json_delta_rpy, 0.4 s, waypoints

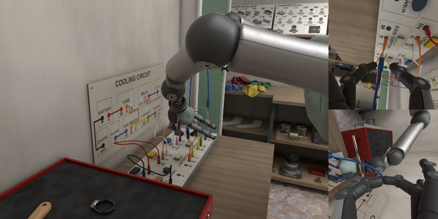R 482 -64 454, 12 90 -41, 6 41 91, 0, tips 0 -9 128, 23 78 145, 0 6 131, -23 78 145. L 520 -61 170, -9 -54 -83, 100 -2 -9, 24, tips 0 22 144, 23 -103 129, 0 -20 146, -23 -102 129. Base. Camera 337 843 544, 27 -92 -29, -96 -29 1

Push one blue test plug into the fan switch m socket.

{"right": {"position": {"x": -0.1, "y": 0.1, "z": 0.2}, "thumb": {"thumb_x": 0.0, "thumb_y": 6.9, "thumb_z": -4.3}, "index": {"index_x": 0.0, "index_y": -0.2, "index_z": 0.1}, "middle": {"middle_x": 0.0, "middle_y": -12.2, "middle_z": -8.3}, "ring": {"ring_x": 0.0, "ring_y": 0.3, "ring_z": -0.3}}, "left": {"position": {"x": -1.2, "y": -1.1, "z": 0.6}, "rotation": {"roll": 0.0, "pitch": 0.0, "yaw": 0.3}, "grip": 0.18, "thumb": {"thumb_x": 0.0, "thumb_y": -1.0, "thumb_z": 0.0}, "index": {"index_x": 0.0, "index_y": 0.4, "index_z": 0.2}, "middle": {"middle_x": 0.0, "middle_y": 1.5, "middle_z": 0.0}}, "base": {"forward": 0.1, "left": 0.1, "turn_left": 0.0}}
